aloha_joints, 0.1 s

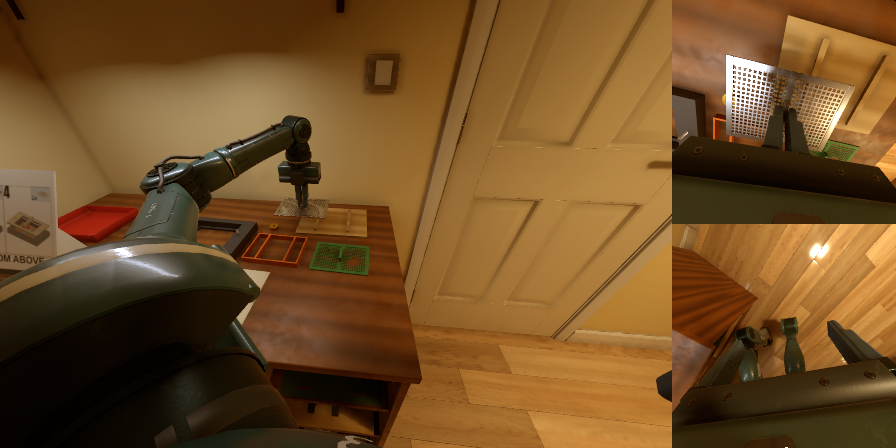R joints 111 45 -89 114 -70 98 -110, 384 -162 167, 0 0 -100, 0 -100 0, 110. L joints 83 74 -71 73 84 -101 36, 445 557 87, 0 1 -100, 63 -78 0, 5. Torso joints 248. Base. Head 45 34. Camera 92 63 415, 59 58 -56, 71 -71 0
[1.452, 1.299, -1.237, 1.269, 1.467, -1.767, 0.634, 0.05, 1.935, 0.791, -1.556, 1.993, -1.222, 1.711, -1.911, 1.00, 0.248, 0.000, 0.000, 0.000, 0.784, 0.595]

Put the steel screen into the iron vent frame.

[1.412, 1.451, -1.220, 1.363, 1.507, -1.757, 0.577, 0.00, 1.935, 0.791, -1.556, 1.994, -1.223, 1.711, -1.911, 1.00, 0.248, 0.000, 0.000, 0.000, 0.784, 0.595]
